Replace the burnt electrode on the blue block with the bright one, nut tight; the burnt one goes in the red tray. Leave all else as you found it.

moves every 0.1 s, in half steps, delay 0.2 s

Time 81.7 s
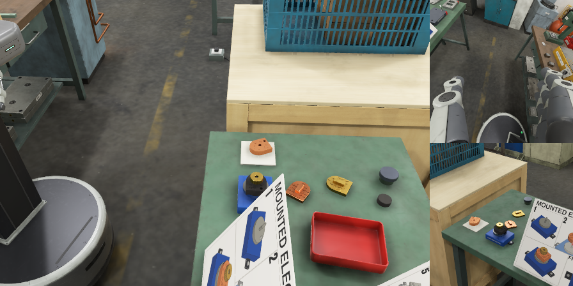C541 R370604410484561423402479503152t500408676i530590678m500590678r470590678e365538558

hold
B503500501
B510500503
B520500506
B529500510
B538500513
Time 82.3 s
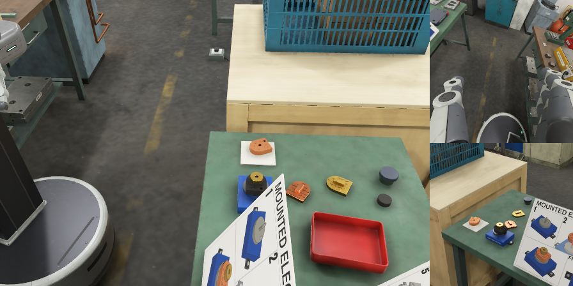C541 R374604409485561422402479502152t500408676i530590678m500590678r470590678e369538557

B546501516
B553501518
B559501518
B563501519
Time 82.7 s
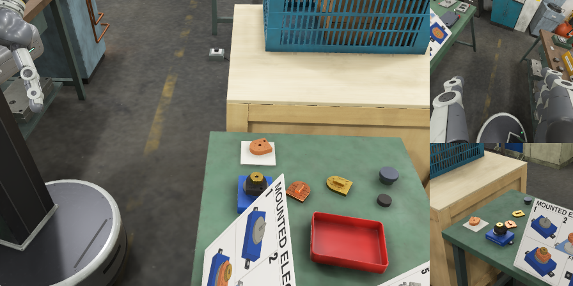C541 R398604406489561422402479498152t500408676i530590678m500590678r470590678e385538554

B565501521
B566501521
B566501522
B565501521
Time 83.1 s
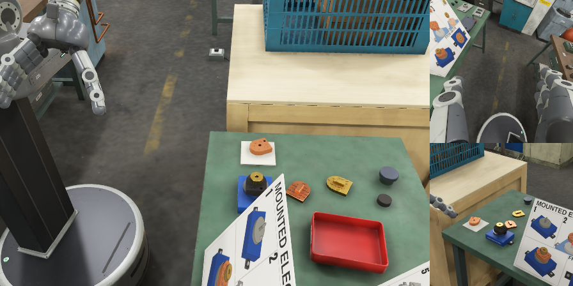C541 R430604402494561421403479492152t500408676i530590678m500590678r470590678e408538549

B562501520
B557501519
B550501517
B543501513
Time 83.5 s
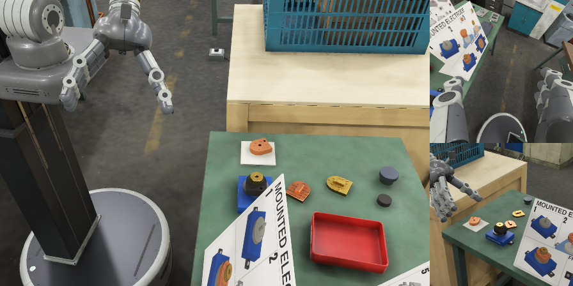C541 R463605401498561421403479486152t500408676i530590678m500590678r470590678e431538546

B535501510
B526500508
B517500504
B508500502
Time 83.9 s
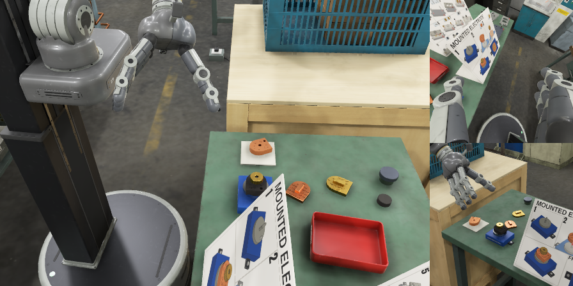C541 R481605402501561421404479482152t500408676i530590678m500590678r470590678e445538545

hold
hold
hold
hold
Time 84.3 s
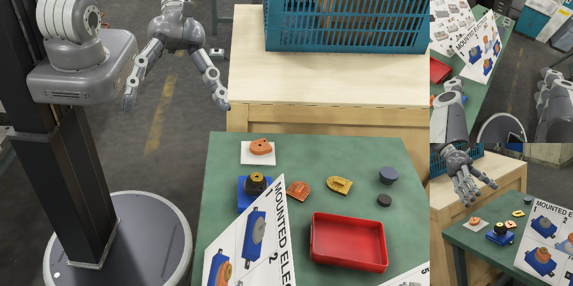C541 R483604402502561421404479482152t500408676i530590678m500590678r470590678e446538545

hold
hold
R500504500
R500516500e500516500
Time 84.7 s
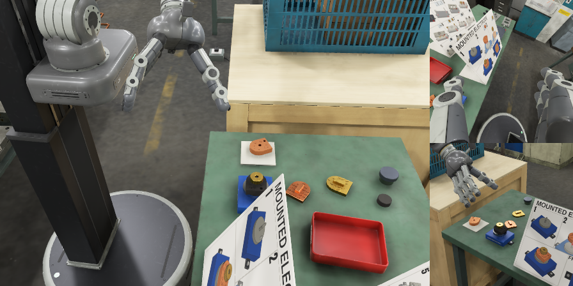C541 R483604402502561421404479482152t500408676i530590678m500590678r470590678e446538545

R500532500e500534500
R500544500e500542500
R500550500e504542499
R499544498e502540499
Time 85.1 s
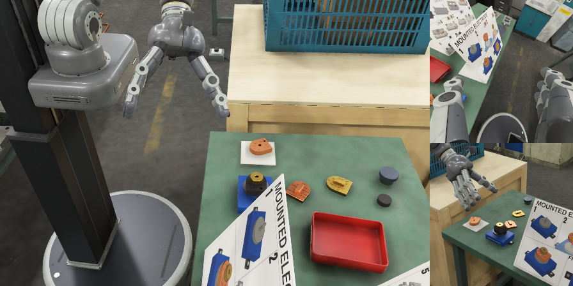C541 R483611402502561421404479482152t500408676i530590678m500590678r470590678e446544545

R499540498e500540500
R500534500e498540501
R500522500e494534502
hold
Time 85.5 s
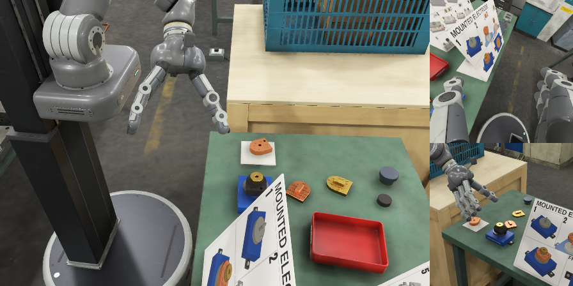C541 R483621401502561421404479482152t500408676i530590678m500590678r470590678e447553545

hold
hold
hold
hold
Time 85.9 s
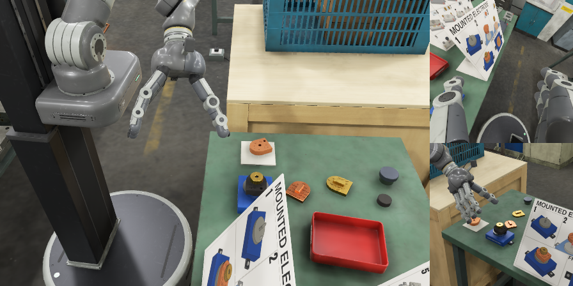C541 R483622401502561421404479482152t500408676i530590678m500590678r470590678e446555545

R511506503509502495500t500507500i500493500m500493500r500493500
R522512506518506491500t500512500i500488500m500488500r500488500
R530514504524508489500i500489500m500489500r500489500
R535516507528508488500t500509499i500490499m500490499r500490499
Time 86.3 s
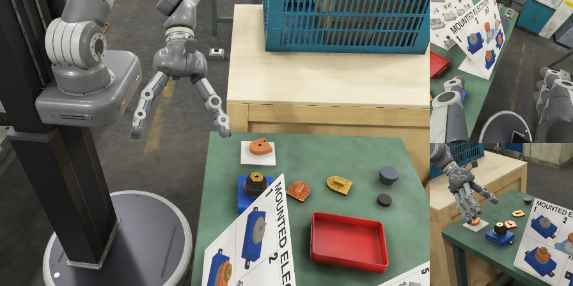C541 R485623402502567425403484483146t500414677i530583679m500583679r470583679e447552542

R538518508530508488500t500507499i500489499m500489499r500489499
R537520507530510488500t500507500i500489500m500489500r500489500
R539522508530512488500t500507500i500488500m500488500r500488500
R544524511530514488500t500507500i500487500m500487500r500487500
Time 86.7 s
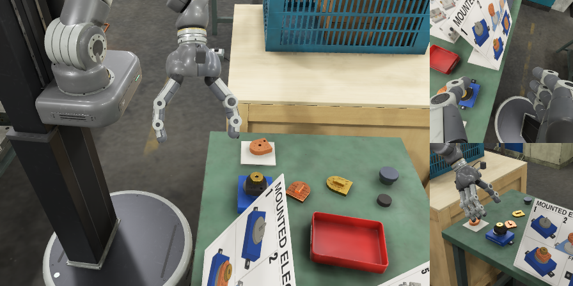C541 R493627405504581441401496488122t500424676i530569678m500569678r470569678e450541530

R553532513530518488500t500508500i500488500m500488500r500488500e531468431
R562540514532522489500t500508499i500488500m500488500r500488500e543478430
R562542514532522489500t500509499i500488500m500488500r500488500
R560542515531524492500t500510500i500488500m500488500r500488500
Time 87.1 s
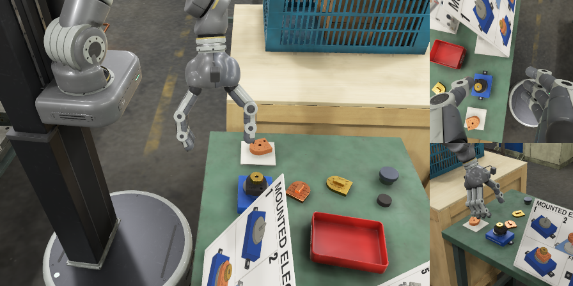C541 R505635408504592461400505503100t500432676i530555678m500555678r470555678e459536516

R554540514530524496500t500511500i500488500m500488500r500488500
R551540511529524500500t500512500i500488500m500488500r500488500
R546540508530524502500t500511500i500488500m500488500r500488500
R544542509528522503500t500511500i500495500m500495500r500495500
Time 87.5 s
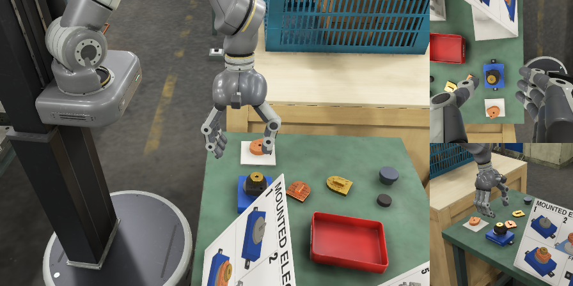C541 R518644412501598482403505523074t500444676i530541678m500541678r470541678e472539504

R535542507523518502500t500512500i500495500m500495500r500495500
R522540504516514500500t500512500i500498500m500498500r500498500
R509524502510508499500t500512500
R502508501t500503500i500497500m500497500r500497500
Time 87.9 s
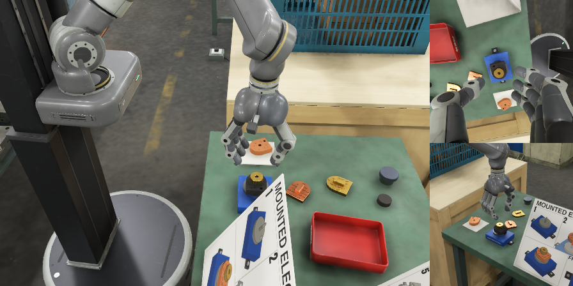C541 R525653414497600500407497538054t500456676i530533678m500533678r470533678e484546493

Rt500512497i500492498m500492498r500492498
Rt500503500i500499500m500499500r500499500
Rt500512498i500496499m500496499r500496499
Rt500499501i500504501m500504501r500504501e485480483
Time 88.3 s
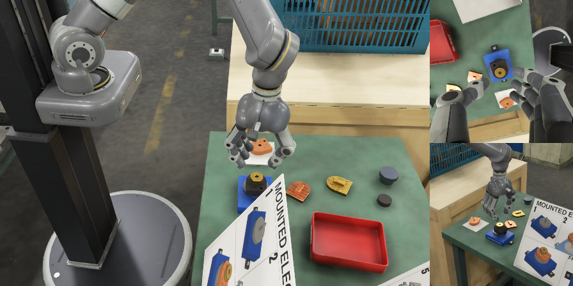C541 R526654414497600501408497538039t500466675i530528677m500528677r470528677e484546492

Re472462466
Re471460460
Re471464460
Re471470462
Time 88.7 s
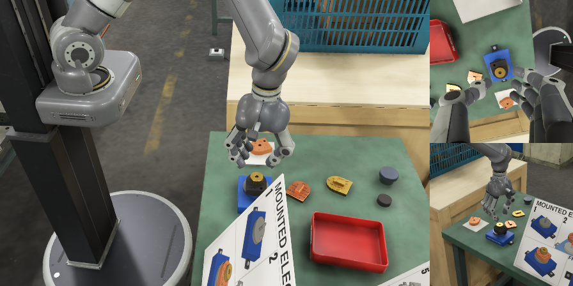C541 R526654414497600502408497538042t500466676i530532678m500532678r470532678e480540486

Re471472462
Re473474462
Re475476461
Re475480463
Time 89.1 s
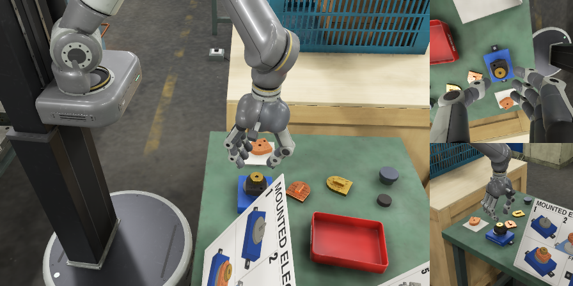C541 R526654414497600501408497538043t500465676i530532678m500532678r470532678e474534478

Re476484465
Re478486465
Re478486465
Re478488466
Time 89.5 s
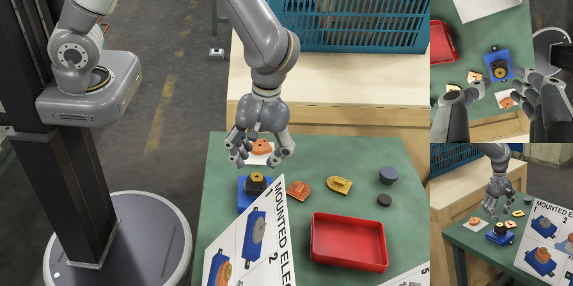C541 R526654414497600501408497538043t500465676i530532678m500532678r470532678e469530469

Re481490468
Re481490468
Re481492468
hold
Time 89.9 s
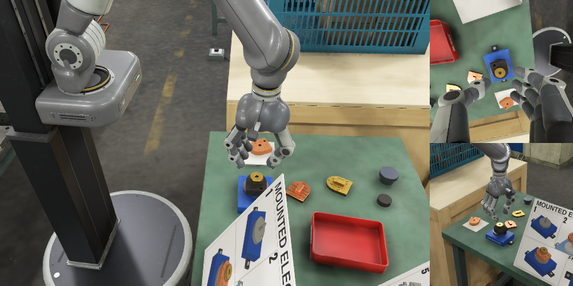C541 R526654414497600501408497538043t500465676i530532678m500532678r470532678e464527462

hold
hold
hold
R499504498500502500500t500501500i500499500m500499500r500499500
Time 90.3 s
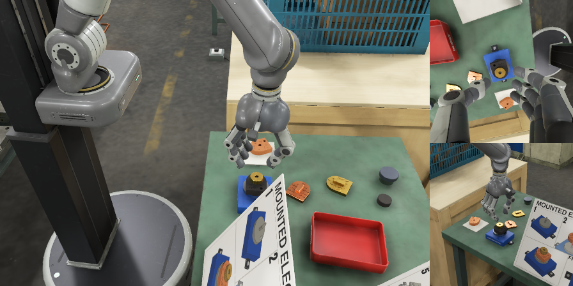C541 R526654414497600501408497538043t500465676i530532678m500532678r470532678e463527460

R499518498500516500500t500502500
R500534500500530500500t500506499i500497500m500497500r500497500
R498548501500540500500t500502500i500499500m500499500r500499500
R500552500500542500500t500499500
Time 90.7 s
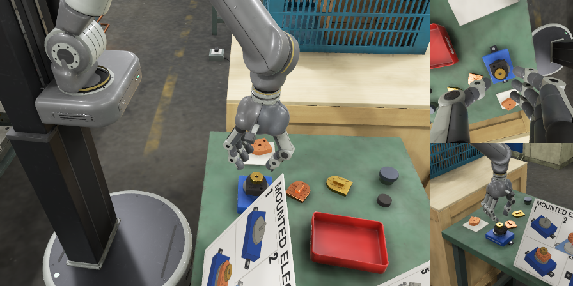C541 R526658414497600502413497549040t500467676i530531678m500531678r470531678e466529460

R499544498500530500500i500501500m500501500r500501500e531520508
R499534498499514498500e527518515
R498524501499506498500t500499500e521514515
R498518501
